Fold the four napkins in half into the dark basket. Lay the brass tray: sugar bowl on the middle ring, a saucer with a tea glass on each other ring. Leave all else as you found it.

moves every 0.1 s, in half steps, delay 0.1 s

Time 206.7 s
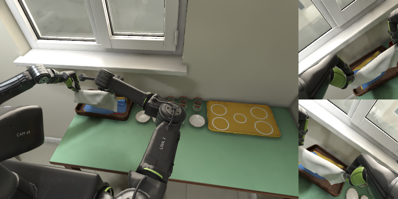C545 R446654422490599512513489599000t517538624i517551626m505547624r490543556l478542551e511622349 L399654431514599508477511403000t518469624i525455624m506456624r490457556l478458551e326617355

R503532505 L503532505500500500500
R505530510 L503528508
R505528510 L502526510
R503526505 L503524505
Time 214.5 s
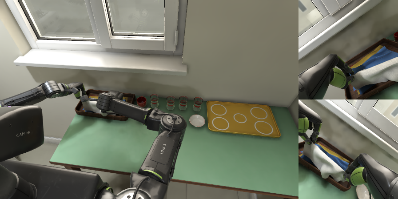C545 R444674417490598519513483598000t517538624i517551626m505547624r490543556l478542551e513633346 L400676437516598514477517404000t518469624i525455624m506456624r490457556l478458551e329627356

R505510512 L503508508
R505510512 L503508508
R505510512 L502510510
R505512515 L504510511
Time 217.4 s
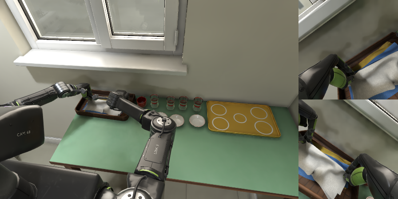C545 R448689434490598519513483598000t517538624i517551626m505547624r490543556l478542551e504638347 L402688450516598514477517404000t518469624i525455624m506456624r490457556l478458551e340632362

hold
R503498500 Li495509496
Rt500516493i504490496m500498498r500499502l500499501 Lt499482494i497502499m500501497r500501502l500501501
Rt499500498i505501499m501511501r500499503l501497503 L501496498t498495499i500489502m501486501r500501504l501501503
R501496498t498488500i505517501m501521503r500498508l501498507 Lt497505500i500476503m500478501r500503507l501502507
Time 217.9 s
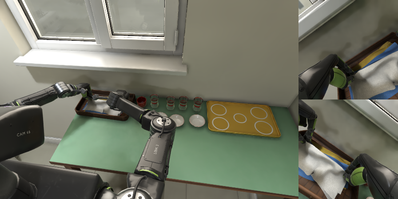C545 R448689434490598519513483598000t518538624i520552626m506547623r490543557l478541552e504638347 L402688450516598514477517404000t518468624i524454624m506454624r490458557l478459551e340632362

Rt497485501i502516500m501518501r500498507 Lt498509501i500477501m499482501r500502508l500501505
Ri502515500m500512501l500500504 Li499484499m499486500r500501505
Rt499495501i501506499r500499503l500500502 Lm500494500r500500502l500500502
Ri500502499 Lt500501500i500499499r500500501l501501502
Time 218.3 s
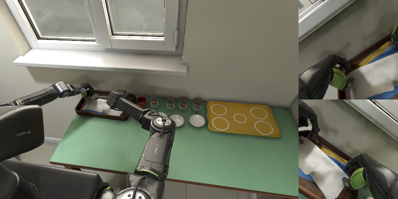C545 R448689434490598519513483598028t515525624i523568626m506568625r490540565l479539558e504638347 L402688450516598514477517404028t515475625i524431626m506432625r490460565l478460557e340632362

Rl500500501 Lr500500501l500500502
Ll500500501
hold
R501498498 L501498498
R502498501
R502496501 L503496500
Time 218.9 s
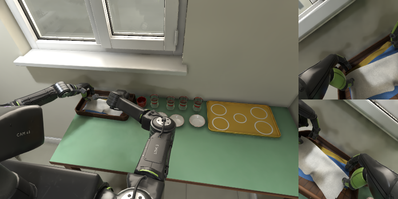C545 R448689435490598519513483598029t515524625i523569625m506569626r490540566l479539559e504638347 L402688450516598514477517404029t515475624i524432625m506431625r490460566l478461559e340632362

R502496501 L503496500
R502496501 L502496501
R502498501
R504496501 L503496500
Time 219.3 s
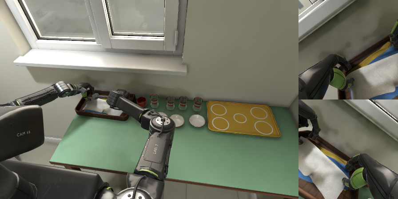C545 R448689435490598519513483598029t515524625i523569625m506569626r490540566l479539559e504638347 L402688451516598514477517404029t515475624i524432625m506431625r490460566l478461559e340632362

R503496500 L503496500
R503496500
L501496498
R501498498
hold
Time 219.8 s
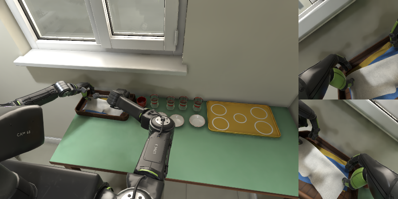C545 R449689436490598519513483598029t515524625i523569625m506569626r490540566l479539559e503638347 L402688451516598514477517404029t515475624i524432625m506431625r490460566l478461559e341632362

hold
R502486501 L503488500
R502474504 L503478503
R503468505e493494505 L502470504
R503466505 L502468501
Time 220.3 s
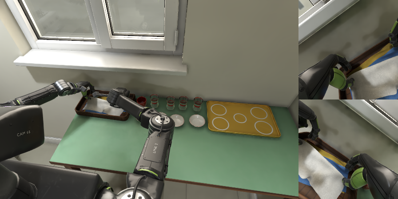C545 R449686437490598519513483598029t515524625i523569625m506569626r490540566l479539559e503636348 L403686452516598514477517404029t515475624i524432625m506431625r490460566l478461559e341631363

R503466503 L503468500
R502466501 L501468498
R501470498499500502500 L500470497
R501470496497500500500 L501472493497500500500
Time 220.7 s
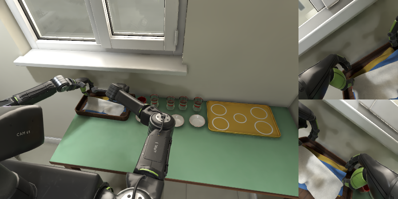C545 R449680438490598519513483598029t515524625i523569625m506569626r490540566l479539559e503634349 L403679452516598514477517404029t515475624i524432625m506431625r490460566l478461559e341628363

R502470491494500500500 L502472489494500500500
R502470489493500502500 L500470484493500502500
R502472483493500502500 L499472477493500502500
R502474480494500500500 L498474472493500502500
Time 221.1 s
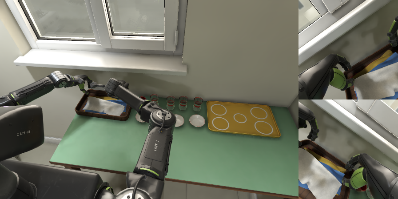C545 R449674437489598515513487598029t515524625i523569625m506569626r490540566l479539559e504630349 L402674450515598510477514404029t515475624i524432625m506431625r490460566l478461559e340626363

R500476476494500500500 L499476467493500502500
R500478473494500500500 L498476463493500502500
R499480470494500500500 L499480459e481484491
R499482467493500502500 L497482458496500502500
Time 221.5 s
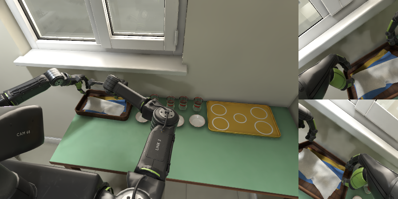C545 R448669432489599511513491599029t515525625i523569625m506569626r490540566l479539559e506628349 L402669444514599505477509403029t515475624i524432625m506431625r490460566l478461559e336623361

R501486466493500502500 L497484458493500502500
R501488466494500500500 L497486458493500502500
R499490467494500500500 L499488459
R500492473 L499490465497502500500
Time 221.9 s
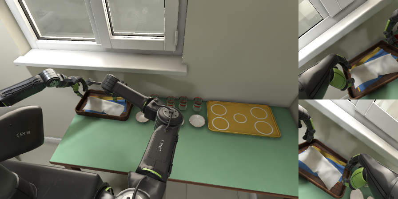C545 R448666425488599506513495599029t515525625i523569625m506569626r490540566l479539559e510626348 L401666435513599502477505403029t515475624i524432625m506431625r490460566l478461559e331620359

R500496482 L499494477497502500500
hold
hold
hold
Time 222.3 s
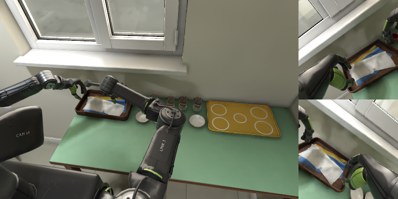C545 R448665421488599505513497599029t515525625i523569625m506569626r490540566l479539559e511626348 L400665430513599500476503403029t515475624i524432625m506431625r490460566l478461559e328620357

R499500507t500503500i500497501m500497500
R500502516t501506499i500499500m500497499
R499506523t500503500i500497500m500497500
R499510526t500506499i500498499m500497499r500500499
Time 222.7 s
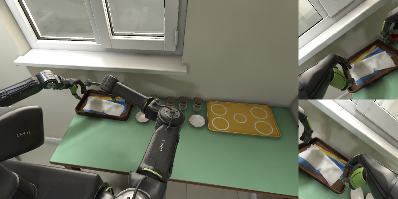C545 R448666423488599505513497599025t515527625i523568626m506567625r490540566l479539559e510626348 L400665430513599500476503403029t515475624i524432625m506431625r490460566l478461559e329620357

R499514528t500499500i500501500m500501500r500501500
R501516530i500499500m500501500
R501518530r500500501
R501520530
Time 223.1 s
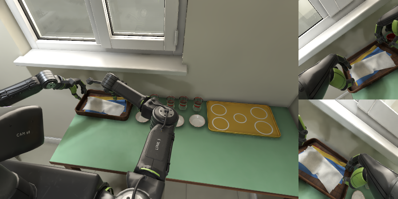C545 R447669430488599504513497599022t515529624i523567625m506566625r490540566l479539559e505627350 L400665430513599500476503403029t515475624i524432625m506431625r490460566l478461559e329620357

R501524530
R500526527
R500526524
R500528521
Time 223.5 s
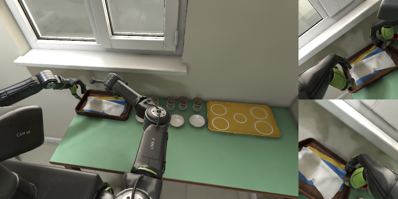C545 R447675437488599504513498599023t515528624i523566625m506566625r490540567l479539560e498628351 L400665430513599500476503403029t515475624i524432625m506431625r490460566l478461559e329620357

R501530517
R502532515
R502532510
R500532503e479508500
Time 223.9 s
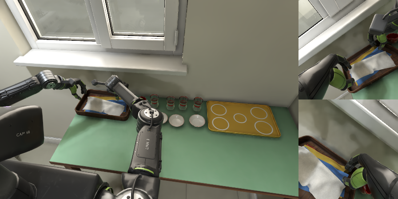C545 R447682442488599504513498599023t515528624i523565625m506566625r490540567l479539560e492631351 L400665430513599500476503403029t515475624i524432625m506431625r490460566l478461559e329620357

R503528500e486502501
R501524498e486510498
R503522497e487512499
R501518496e489510498
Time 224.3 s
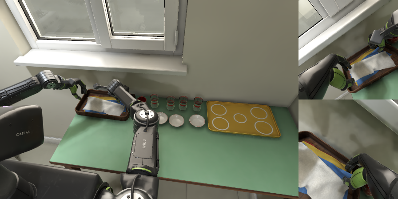C545 R447689443488599504513497599023t515528624i523565625m506566625r490540567l479539560e489633351 L400665430513599500476503403029t515475624i524432625m506431625r490460566l478461559e329620357

R503508497
hold
hold
hold
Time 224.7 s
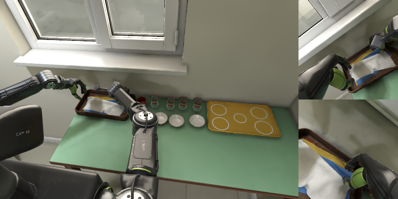C545 R447692443488599504513497599023t515528624i523565625m506566625r490540567l479539560e489634351 L400665430513599500476503403029t515475624i524432625m506431625r490460566l478461559e329620357

Rt500505500i500496500m500495500
R501498498
R502498501i500496500m500495500
R502500501t500504500i500496500m500495500
Rt500504500i500496500m500495500
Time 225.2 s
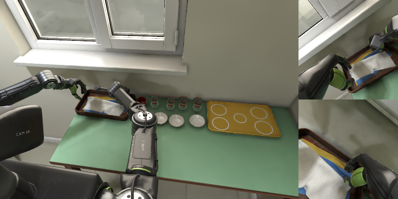C545 R447692444488599504513497599013t515533624i523561625m506561625r490540567l479539560e488634351 L400665430513599500476503403029t515475624i524432625m506431625r490460566l478461559e329620357

Ri500496500m500495500
R501498498t500504500i500496500m500495500
Rt500504500i500496500m500495500
Rt500504500i500496500m500495500
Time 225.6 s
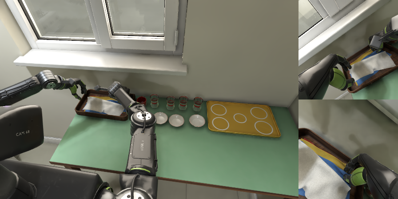C545 R447693444488599504513497599003t515537624i523556625m506555625r490540567l479539560e487634351 L400665430513599500476503403029t515475624i524432625m506431625r490460566l478461559e329620357

Rt500504500i500495500m500495500
Rt500504500i500495500m500495500
Rt499505500i500495500m500495500
Rt499506500i500495499
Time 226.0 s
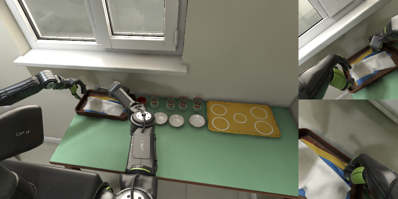C545 R447693444488599504513497599000t516540625i524551626m506550626r490540567l479539560e487634351 L400665430513599500476503403029t515475624i524432625m506431625r490460566l478461559e329620357

Rm500497499
Rt500506498m499496498r500500499
Rt501516495i498492497m499492496r500500498l500500498
R504496498503500500500t502525490i496488495m498488493r500500497l501500497
R504496501506500500500t503530487i495486494m498486491r500500497
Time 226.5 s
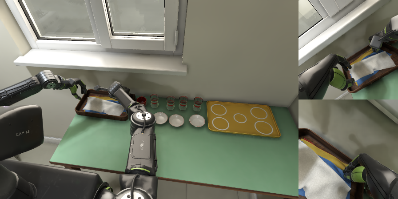C545 R447693444488599504513497599000t515542626i524549625m506548627r490540566l478539559e487634351 L400665430513599500476503403029t515475624i524432625m506431625r490460566l478461559e329620357

R505496504508500499500r500500497l501501497
R502496507511500499500r500500497
R503494508513500498500i498485493r500500497l500500498
R503494508513500498500t504530487r500500497l500500498
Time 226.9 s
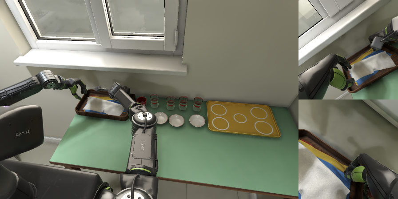C545 R447692446489599510514491599000t514542625i519549625m506547626r491540562l479540555e488634351 L400665430513599500476503403029t515475624i524432625m506431625r490460566l478461559e329620357

R503496505511500499500l500500498
R503496503508498499500i495487494r500501497l500501498
Rl500501498
R503498500503500500500i494488494r499501498
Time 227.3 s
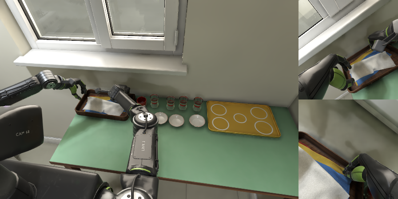C545 R448692448490598518513483598000t516545625i525547625m506547626r491540559l479540553e489635350 L400665430513599500476503403029t515475624i524432625m506431625r490460566l478461559e329620357

R501498498i494489495r499501499l500501499
Rr499501499l500501499
Rr500501499
Rt502526488
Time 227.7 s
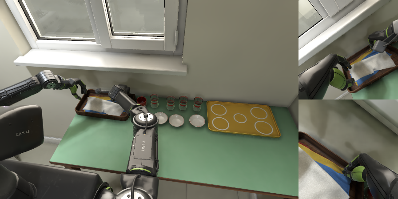C545 R448692448490598519513482598000t516546625i526547625m506547626r490541557l478542551e489635350 L400665430513599500476503403029t515475624i524432625m506431625r490460566l478461559e329620357

R502490491t501520491i495493496m499491494r500501501l500499501
R502484489t500505497i497502500m500502499r500498503l501499504
R502486483498500499500t499491499i498510500m500511501r500499506l500499505
R497494476495502496500t500489500i499509501m501511501l501498507
